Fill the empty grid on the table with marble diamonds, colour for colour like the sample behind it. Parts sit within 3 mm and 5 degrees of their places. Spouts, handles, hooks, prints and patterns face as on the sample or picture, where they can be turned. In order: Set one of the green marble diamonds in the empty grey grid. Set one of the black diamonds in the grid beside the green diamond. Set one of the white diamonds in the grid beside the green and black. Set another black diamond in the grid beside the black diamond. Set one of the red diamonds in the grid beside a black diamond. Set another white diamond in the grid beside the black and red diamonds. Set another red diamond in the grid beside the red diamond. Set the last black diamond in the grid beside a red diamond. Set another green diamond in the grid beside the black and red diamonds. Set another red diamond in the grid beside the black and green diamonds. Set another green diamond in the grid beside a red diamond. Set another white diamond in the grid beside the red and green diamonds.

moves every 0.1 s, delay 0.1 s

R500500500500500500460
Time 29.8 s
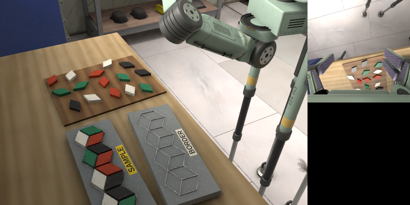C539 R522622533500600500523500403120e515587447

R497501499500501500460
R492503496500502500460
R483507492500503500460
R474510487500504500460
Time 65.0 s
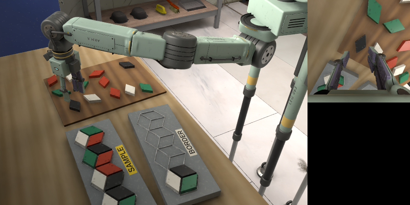C539 R425656458501600501546498589050e512604438

R495514504499493501500
R499507500
hold
hold
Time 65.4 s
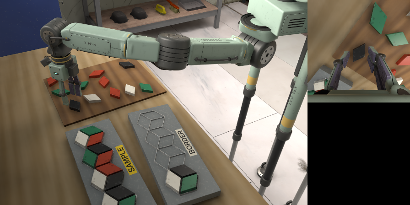C539 R422662461500600500536500593050e510606441

hold
R500504500500501500500
R499509500
R499512500500501500500
R500512500
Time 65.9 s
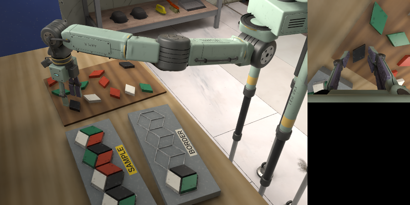C539 R422664461500600500537500593050e510607441

R500509500
R500506500
R500503500
hold
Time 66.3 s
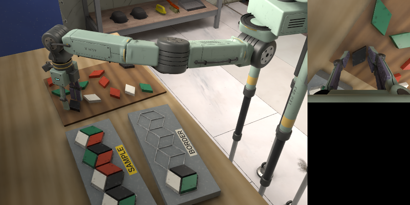C539 R422668461500600500538500593050e510609440

hold
R500500500500500500460
R500500500500500500460
R500500500500500500460
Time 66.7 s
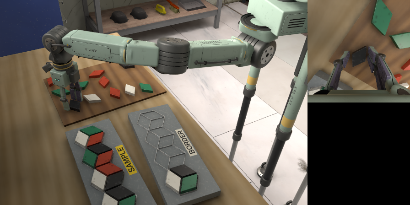C539 R422668461500600500538500593050e510609440

R500500500500500500460
R500500500500500500462
hold
hold
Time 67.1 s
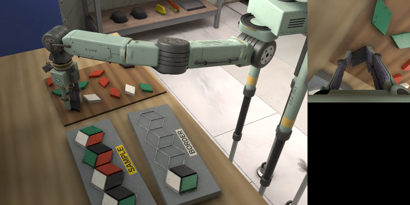C539 R422668461500600500538500593037e510609440

hold
hold
hold
R500494500500503500500
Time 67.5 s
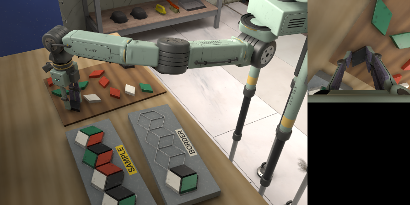C539 R422668461500600500538500593037e510609440

R501487499500506500500
R504476497500510500500
R511469492500513500500
R523469484500515500500
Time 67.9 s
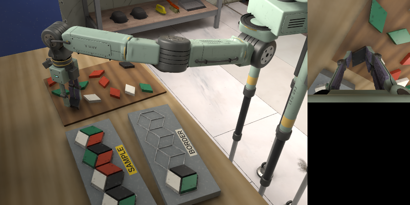C539 R422663460500600500545500589037e510607440

R534474475500516500500
R541483469500516499500
R544490467500517499500
R547496466500517499500
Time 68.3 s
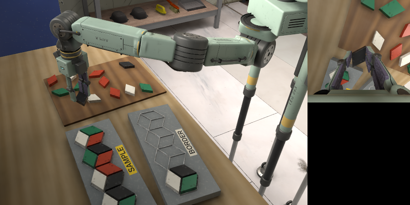C539 R434652451499600500564501577037e522600428

R547499466501517499500
R546500467501516499500
R547500466500517499500
R546500467500516499500
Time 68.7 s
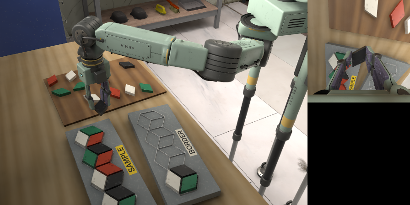C539 R454651438499600500580501560037e541598413

R546501466500516499500e548500480
R546501466500516499500
R547500466500517499500
R547500466501517499500
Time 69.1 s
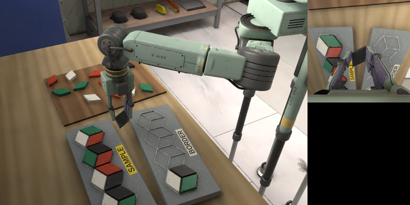C539 R473651424499600499592501539037e561598404

R547501466501517499500
R545501466500516499500
R545502466500516499500
R544504468500517499500
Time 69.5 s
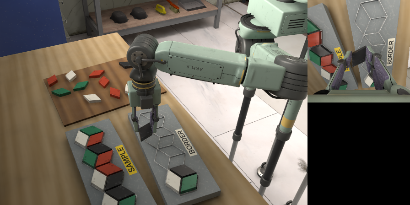C539 R492651410499600500599501516037e581601400

R541507470500517500500
R535510475499515500500
R527513481500513499500
R517514488500510499500
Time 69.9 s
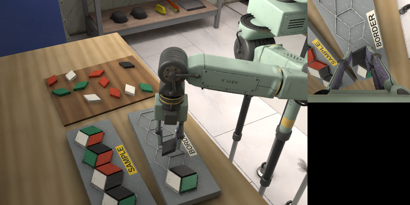C539 R509654398499600500600501493037e599607399

R508512494500507499500
R503507498
hold
hold
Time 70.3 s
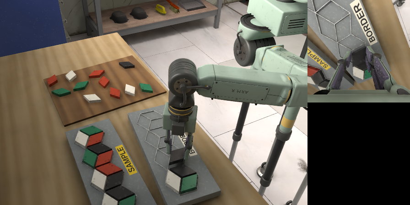C539 R514659395500600500598500482037e603610399

hold
R499503500
R499506500
R500508500
R500508500
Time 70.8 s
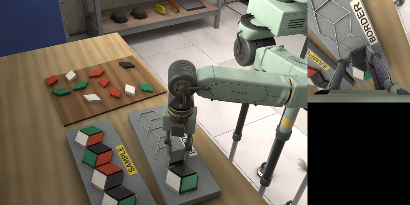C539 R513660394500600500598500482037e603611399

R500507500
R500505500
R500503500
R500502500
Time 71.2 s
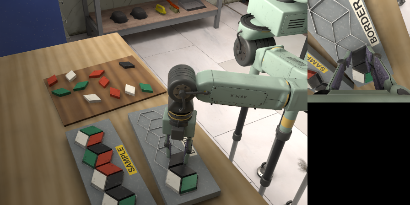C539 R513663394500600500598500482037e603612399

hold
hold
R500501500500500500513
hold
hold
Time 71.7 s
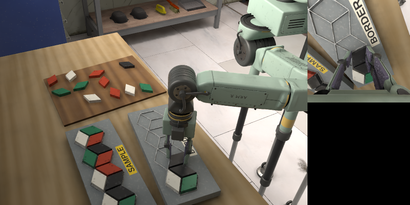C539 R513663395500600500598500482038e603613399

hold
hold
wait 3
R500494500500497500500
R499487502500494500500
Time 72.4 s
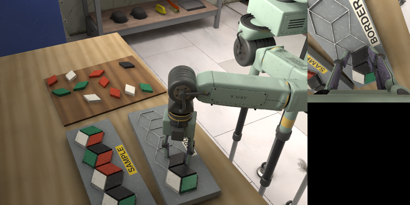C539 R513664395500600500598500482050e603613399

R494479509500489500500
R488476519500485500500
R480478531500482500500
R474485541500481500500
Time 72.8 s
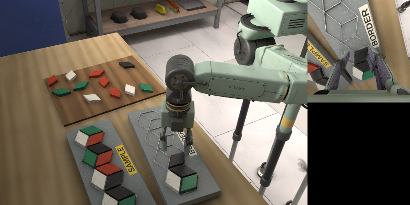C539 R511656398500600500600500497050e601608399

R469491546500480500500
R468495548500480500500
R469498548500480500500
R469500549501480500500
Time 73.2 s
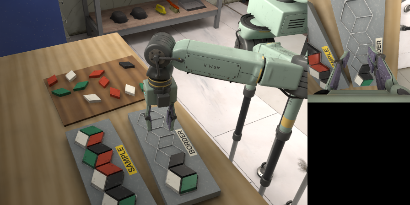C539 R499651416500600499597500524050e587600400

R469500547501480501500e458498504
R468500548501480501500e455501506
R468500549500480501500e454498510
R468500549500480500500e451503512
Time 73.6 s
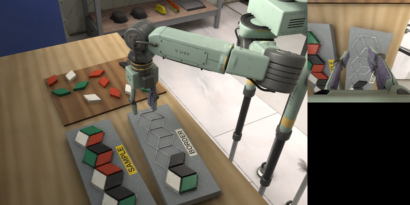C539 R486651436500600500586500551050e570597402

R469500548500480500500e452504514
R469501547500480501500
R468500549500480501500
R468499549500480501500e453505525
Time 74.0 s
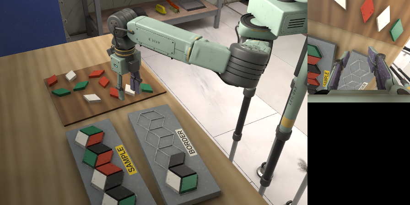C539 R473651456501600500568500573050e550597409

R468499548500480501500e453509527
R469501547501481501500
R469500549501480501500
R469500548500480500500
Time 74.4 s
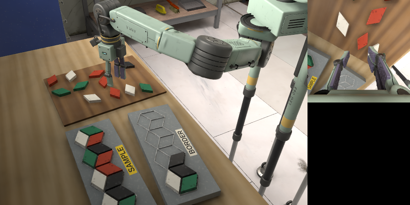C539 R460651476500600500545500589050e531598421

R468502548500481500500
R468503548500481501500
R470507546500480501500
R473511541500480501500
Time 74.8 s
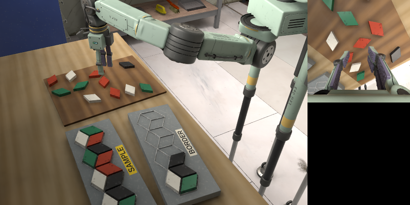C539 R447652496501600500519500598050e515597438

R477517534500481501500
R483521524500484501500
R490519513500488501500
R496514504500492501500
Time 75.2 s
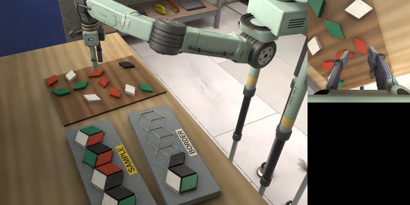C539 R437658511501600500492500600050e506600453

R499507501
R500503500
hold
R500500499
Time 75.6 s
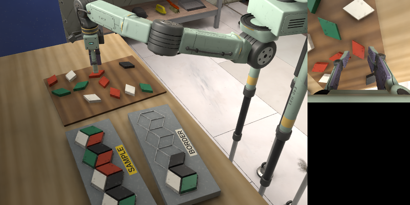C539 R436662512500600500485500599050e505602454

hold
hold
R500505500
R500509500
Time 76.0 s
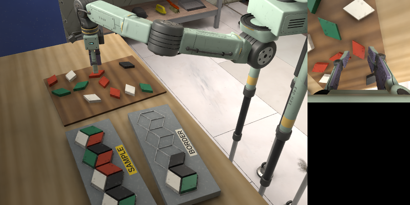C539 R436662512500600500485500599050e505602453

R500512500
R500512500
R500510500
R500506499
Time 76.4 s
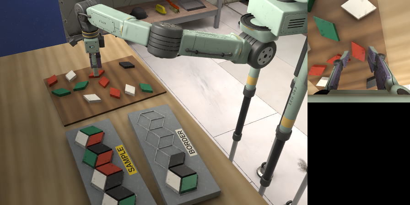C539 R436666512500600500485500599050e505604453

R500503500
R500501500
hold
R500500500500500500460
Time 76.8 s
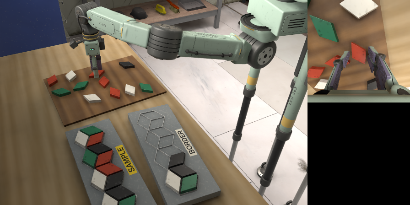C539 R436668512500600500485500599050e504605453

R500500500500500500460
R500500500500500500460
R500500500500500500460
R500500500500500500462
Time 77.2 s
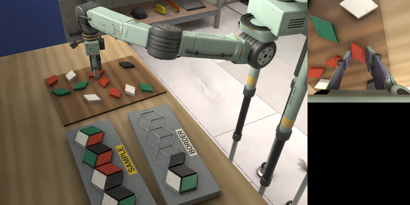C539 R436668512500600500485500599038e504605453

hold
hold
hold
hold
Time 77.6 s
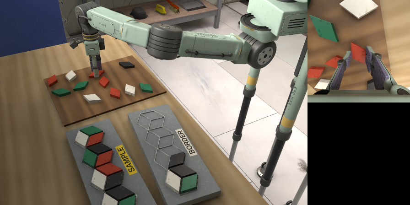C539 R436668512500600500485500599037e504605453

hold
R500494500
R500487499
R503476495500501500500
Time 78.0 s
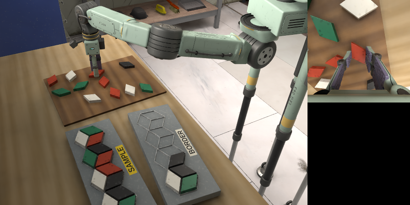C539 R436667512500600500485500599037e505604453

R507470489500503500500
R515470478501506500500
R522475467500507500500
R527483459500508499500
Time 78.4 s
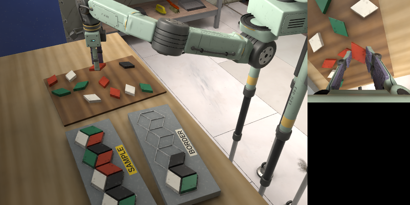C539 R440656505499600500491500600037e508599449

R530489456500509499500e527504456
R530495454500510499500e528512455
R530498453500510499500
R531499452500510499500
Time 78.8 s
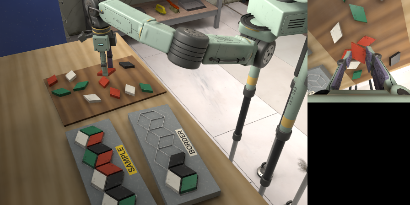C539 R452651487499600500504500600037e520598431

R532500453500510499500
R531501454500509499500
R530501454500509499500
R529500454500510500500
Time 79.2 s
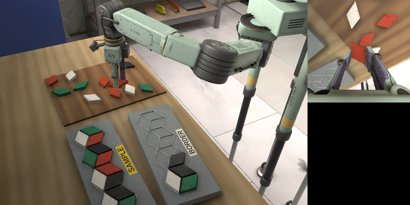C539 R465651468500600500518500598037e536600416

R530500454500510500500
R530500454499509499500e543501480
R530500454499509499500e545501482
R530500454500509499500e544505484
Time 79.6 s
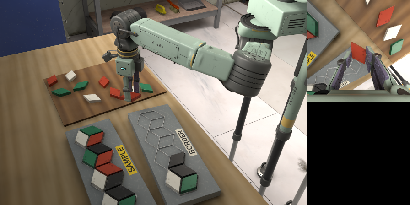C539 R478651449500600500531500595037e554602405

R531501454500510499500
R531500453500510500500
R530500454500510500500
R530501455500509499500
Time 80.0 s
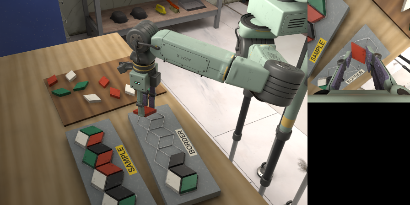C539 R491651430499600500544500590037e572605399

R529502455499509499500e539505497
R529504456499509500500e537502500
R527506459500509500500
R522510466500509500500
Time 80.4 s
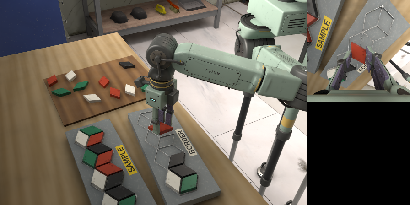C539 R503653412500600500556500583037e589608398

R518513472500508499500
R511514484499506499500
R505512493499504500500
R501506498
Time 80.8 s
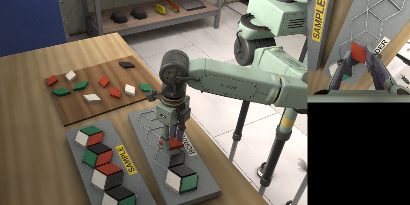C539 R509658402500600500564500577037e598612398

hold
R500500500
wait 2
R500503500
R500506500
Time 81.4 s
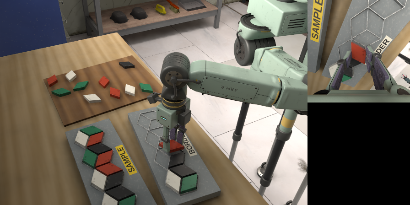C539 R509659402500600500565500576037e599613398

R500508500
R500508500
R500507500
R500505500
